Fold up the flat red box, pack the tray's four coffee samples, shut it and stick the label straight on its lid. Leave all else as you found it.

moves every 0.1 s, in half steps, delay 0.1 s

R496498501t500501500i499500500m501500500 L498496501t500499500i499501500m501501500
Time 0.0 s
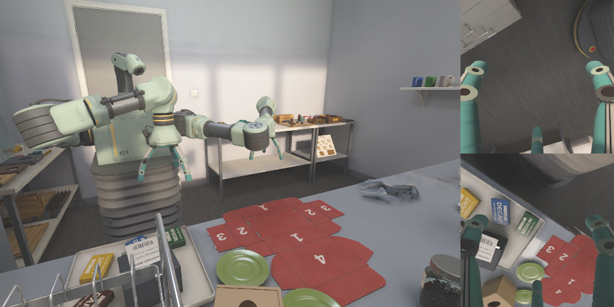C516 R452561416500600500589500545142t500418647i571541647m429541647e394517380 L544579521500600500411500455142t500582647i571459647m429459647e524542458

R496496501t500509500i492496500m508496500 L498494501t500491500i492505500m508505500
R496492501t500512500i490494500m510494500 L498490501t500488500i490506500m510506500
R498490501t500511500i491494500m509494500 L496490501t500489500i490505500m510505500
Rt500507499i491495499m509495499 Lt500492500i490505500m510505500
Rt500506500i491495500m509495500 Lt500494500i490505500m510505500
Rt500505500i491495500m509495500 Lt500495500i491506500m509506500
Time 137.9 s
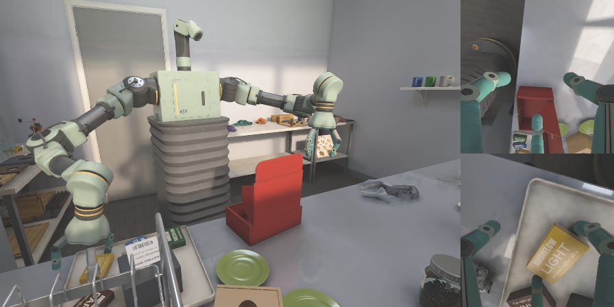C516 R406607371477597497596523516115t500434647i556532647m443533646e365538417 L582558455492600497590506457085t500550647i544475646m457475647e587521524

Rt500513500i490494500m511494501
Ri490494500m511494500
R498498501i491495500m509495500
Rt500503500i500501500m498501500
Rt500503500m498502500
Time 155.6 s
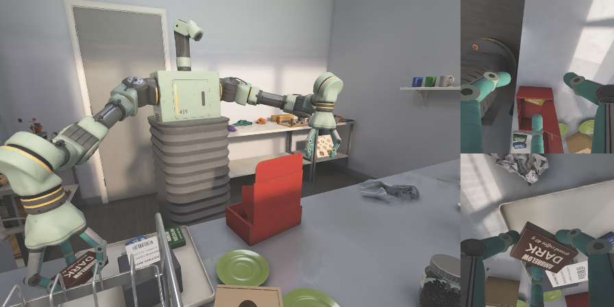C516 R423584342510599503531494595060t500463646i533519646m467519646e392534406 L582558455492600497590506457085t500550647i544475646m457475647e587521524

R522496530499520503500
R544498557499538503500
R564498579497554503500
R579498595496568501500
R586498603494574502500
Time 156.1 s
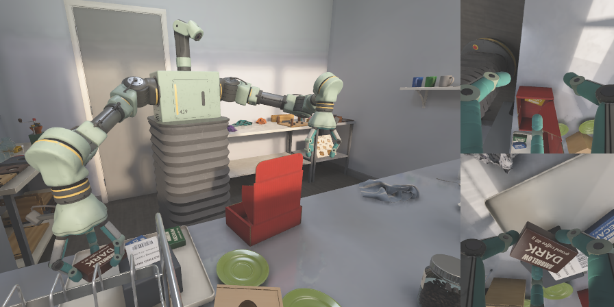C516 R431585351508600499552496585060t500463646i533519646m467519646e389539409 L582558455492600497590506457085t500550647i544475646m457475647e587521524

R587498605496576501500e504524511
R588498602497574503500
R587498600497574503500i490496498m510496498
R589498600497574503500
R587498600496576501500
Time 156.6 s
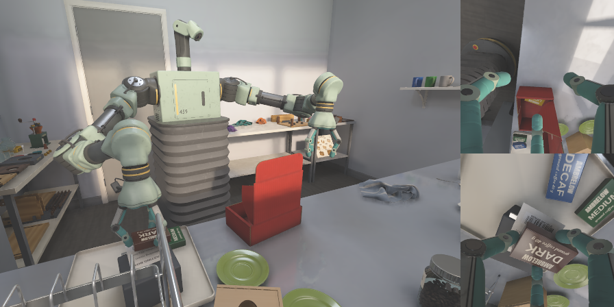C516 R450585372503600492589501545060t500463646i533519646m467519646e388543411 L582558455492600497590506457085t500550647i544475646m457475647e587521524

R587498600496576501500e565488485
R587498600496576501500e577484485
R585498601497574503500e588480485
R585496599495576504500
R585496599495576504500
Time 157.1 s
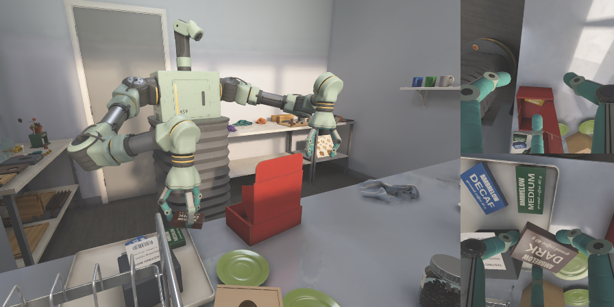C516 R469585393495599489600504492060t500463646i533519646m467519646e401540408 L582558456492600497590506457085t500550647i544475646m457475647e587521524

R586498599494576502500
R586498599496576501500e616466503
R584500597496576501500e617470513
R580500592496578501500e616470520
R577502585494578502500e611468526
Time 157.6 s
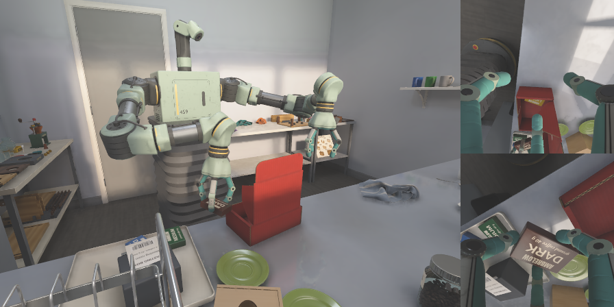C516 R488585414486599490580505440060t500463646i533519646m467519646e424531406 L582558456492600497590506457085t500550647i544475646m457475647e587521524

R573504578494576502500e605474532
R570506564496570501500e596484538
R571506545496560501500e584490540
R578504517498548501500e582496545
R590506491498536501500
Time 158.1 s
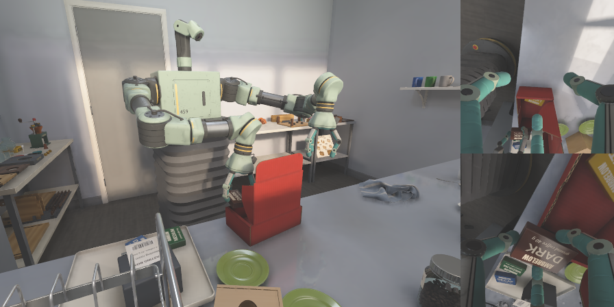C516 R505587428480598495538503408060t500463646i533519646m467519646e446525412 L582558456492600497590506457085t500550647i544475646m457475647e587521524

R589508475498526501500
R575512473497516499500
R552522479499508498500
R534534483499504498500
R518548485
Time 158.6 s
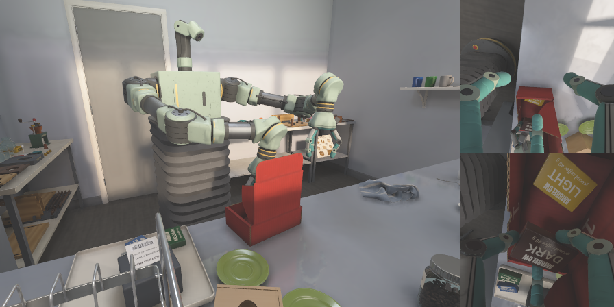C516 R521590423479598498523503403060t500463646i533519646m467519646e462525423 L583558456492600497590506457085t500550647i544475646m457475647e587521524

R502556482
R491558480
R484554480
R486544486
R491530493
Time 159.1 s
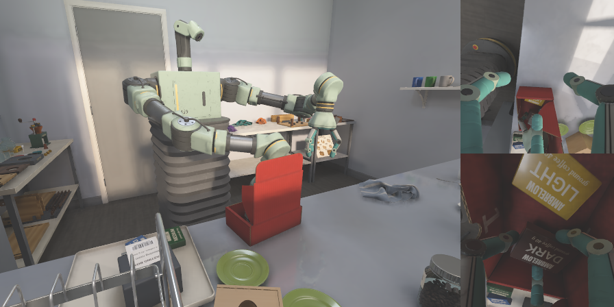C516 R522603419479598498522503403060t500463646i533519646m467519646e465532429 L582558456492600497590506457085t500550647i544475646m457475647e587521524

R496516499t500503500i495498499m505498499
R497506503t500500499i499500500m501500500
Rt500499500i501501500m499501500
Rt500497500i502501500m498501500
Rt500496500i503502500m497502500
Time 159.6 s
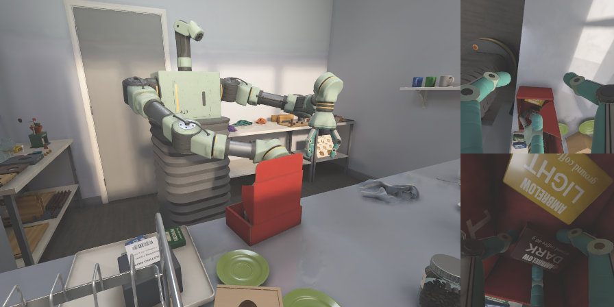C516 R522607419479598498522503403063t500462646i535520646m465520646e465535430 L582558456492600497590506457085t500550647i544475646m457475647e587521524

Rt500495500i504502500m496502500
Ri503502500
Rt500498500
R499486504
R503470509
R506450517
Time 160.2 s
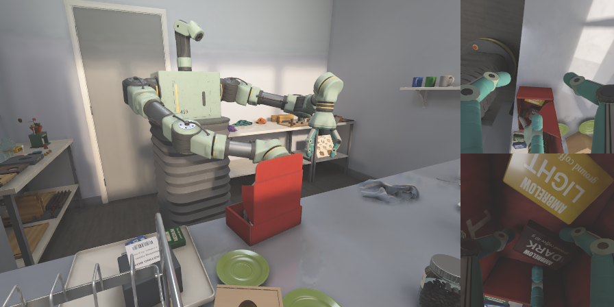C516 R522606419479598498522503403072t500456646i538522646m462522646e465535430 L582558456492600497590506457085t500550647i544475646m457475647e587521524

R509434524
R502430529t500499500
R491434533
R474444528
R462456518500498500500
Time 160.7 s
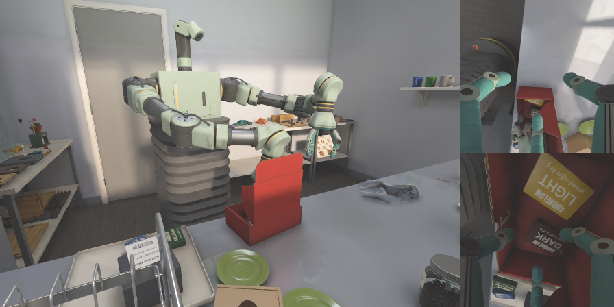C516 R523594423479598497522502403073t500456646i539522646m461522646e465529427 L582558456492600497590506457085t500550647i544475646m457475647e587521524

R451466494500496500500
R442478468502494499500
R435484449502492499500
R429490445501490497500e429508455
R424490459501486497500t500496500i503502500m497502500e423510458
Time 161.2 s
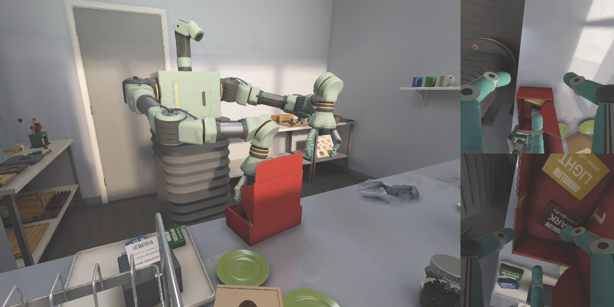C516 R513588421480598497525502403073t500456646i539522646m461522646e455525417 L582558456492600497590506457085t500550647i544475646m457475647e587521524

R417490483502482495500e417514460
R410488511504474494500i503502500
R399488532504468492500
R396488535504462492500
R400490523505458492500
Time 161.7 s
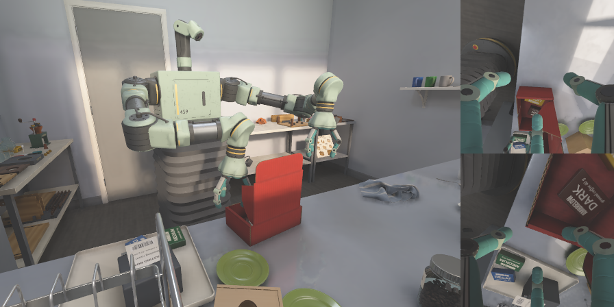C516 R496586418485599496540502409080t500452646i542524646m459524646e435527408 L582558456492600497590506457085t500550647i544475646m457475647e587521524

R409490496507450489500e397526484
R417490470508442487500e387540494
R418488449507434485500e379544501
R416488439507428485500e376542509
R415488435507424485500e378538516
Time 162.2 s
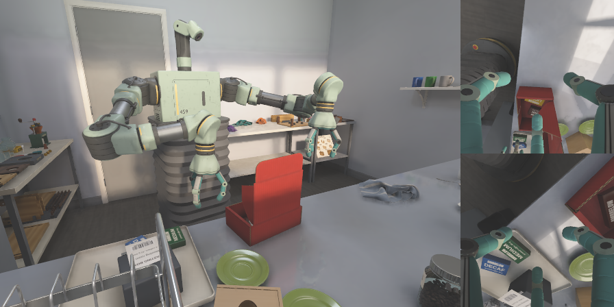C516 R477584417495600496572501431080t500452646i542524646m459524646e411532405 L582558456492600497590506457085t500550647i544475646m457475647e587521524

R415488435507424483500e385534522
R422492443507430485500m499500500e401530525
R436500453506444487500
R454512466503456490500
R465522474502468493500
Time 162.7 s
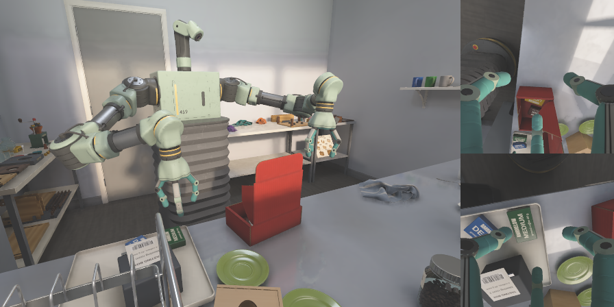C516 R460583404508600503597493476081t500452646i542524646m458524646e387539409 L582558456492600497590506457085t500550647i544475646m457475647e587522524

R477524483501478496500
R486516490501488497500
hold
hold
hold
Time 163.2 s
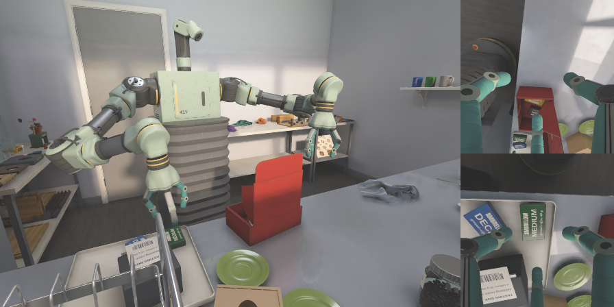C516 R455587400511599505599489492081t500452646i542524646m458524646e381543413 L582558455492600497590506457085t500550647i544475646m457475647e587522524

R498516501
R499538498
R499568496e508552529
R499584498e512562538
R497584499
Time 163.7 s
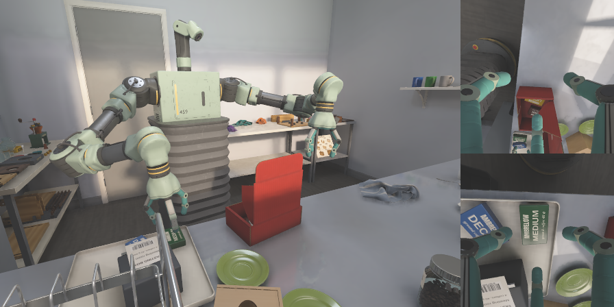C516 R455594400511599506599489492081t500452646i542524646m458524646e382547415 L582558456492600497590506457085t500550647i544475646m457475647e587521524

R498570501
R498548501
R499532503
R498516501
hold
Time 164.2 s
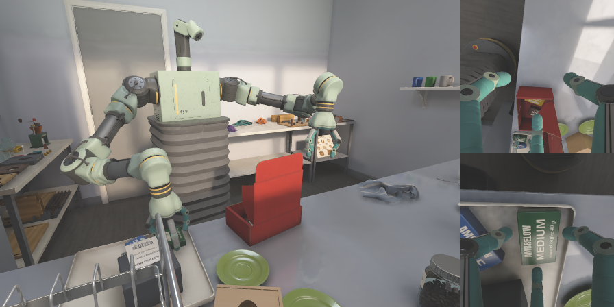C516 R455607400511599506599489492081t500452646i542524646m458524646e383556421 L582558456492600497590506457085t500550647i544475646m457475647e587521524

hold
Rt500504500i496498500m504498500
Rt500512500i490494500m511494500
Ri490494500
Rt500510500i490494500m510495500
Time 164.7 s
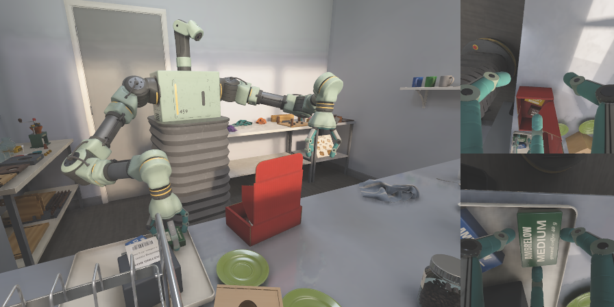C516 R455608400511599505599489492067t500459646i536521647m464521646e383556421 L582558455492600497590506457085t500550647i544475646m457475647e587521524

Rt500502500i496498499m503498499
Rt500505499i492495498m506496498
R499494503t500508498i489493497m510494497
R499482503
R499464503i490493497m509495498
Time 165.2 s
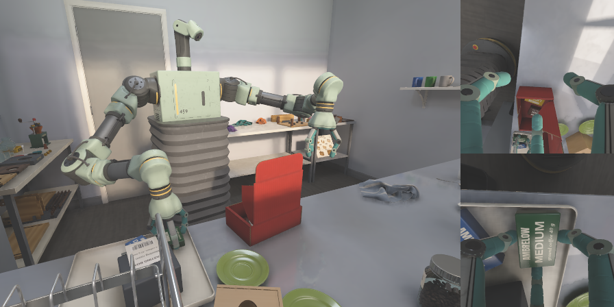C516 R455608400511599505599489492060t500462646i533520647m467518646e383556421 L582558455492600497590506457085t500550647i544475646m457475647e587521524

R498440501
R498422501m509496498
R498412501e502452465
R498412501
R499424503
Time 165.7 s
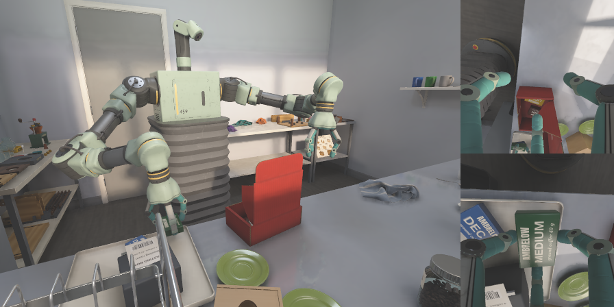C516 R455594400511599505599489492060t500462646i533519646m468518646e382549416 L582558455492600497590506457085t500550647i544475646m457475647e587521524

R499438503
R499462503
hold
hold
R498498501
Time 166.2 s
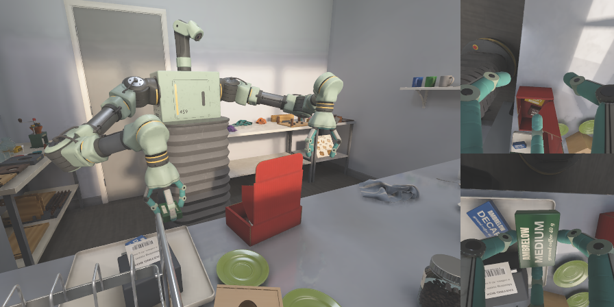C516 R455584400511599505599489492060t500462646i533519646m468518646e382541412 L582558455492600497590506457085t500550647i544475646m457475647e587521524

hold
R503498503
R520498514497498499500i491493498
R546498528495496498500
R576498547492494495500e571522498
R600498560489492493500e593528498
R614500569489492493500e610530503
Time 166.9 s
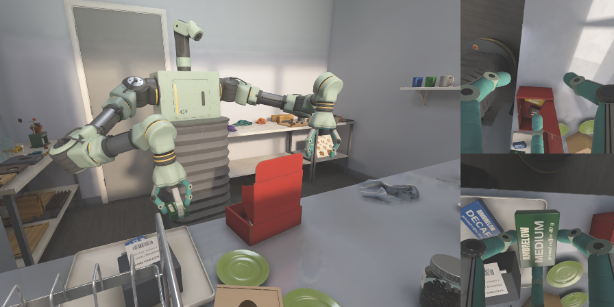C516 R462585403512599503599488494060t500462646i534519647m468518646e387543411 L582558455492600497590506457085t500550647i544475646m457475647e587521524

R619500570489492493500e617524505
R619500572489492493500e619522512
R617502571491492493500e619520519
R616504573492494495500m507495498e620518527
R612506570494496496500e620516533
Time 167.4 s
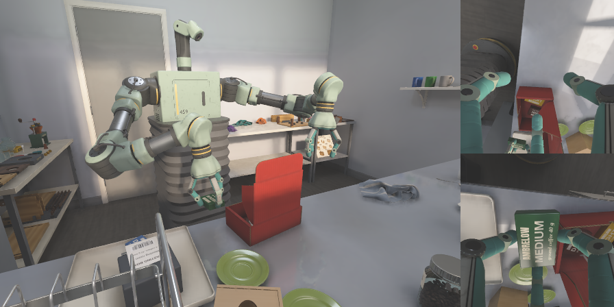C516 R488585417517599496599483501060t500462646i534519647m468518646e411548412 L582558456492600497590506457085t500550647i544475646m457475647e587521524

R614506563495496498500e619512540
R614506550497498497500e614510546
R618504528497498497500e614504550
R622504509
R619504495
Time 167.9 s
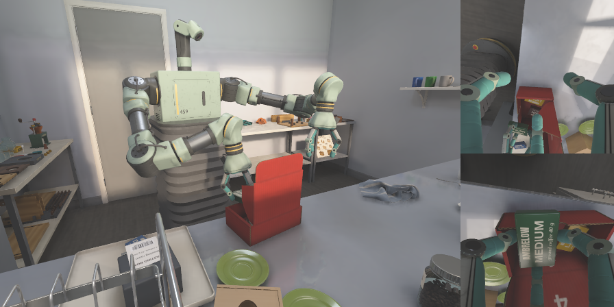C516 R514587429518598493598482504060t500462646i534519647m468518646e437550420 L582558456492600497590506457085t500550647i544475646m457475647e587521524

R609504495
R579504501
R549506512
R524518513
R511532507
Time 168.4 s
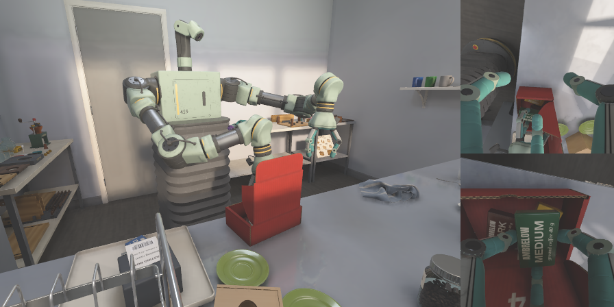C516 R535589429518598493598482504060t500462646i534519647m468518646e455547430 L583558456492600497590506457085t500550647i544475646m457475647e587521524

R504548501499498498500
R502554495
R501544496
R499530498t500506498i493494498m506496498
R496512501t500502500i498498500m502499500
